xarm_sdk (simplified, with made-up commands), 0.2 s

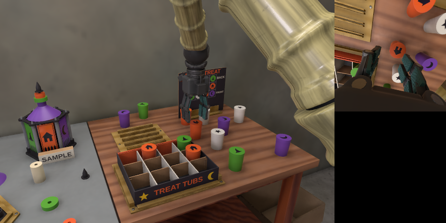R 448 -732 908, 0 1 -100, -79 -61 0, 57. Base. Camera 288 124 1302, 27 -87 -40, -96 -29 -1
arm.set_servo_cartesian([448.0, -732.4, 908.1, -179.8, 0.6, -52.2])
arm.set_gripper_position(434)
base.move(0.0, 0.0, 0.0)

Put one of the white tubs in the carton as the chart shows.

arm.set_servo_cartesian([444.1, -781.1, 907.3, -179.7, 0.2, -51.2])
base.move(0.1, 0.0, 0.0)
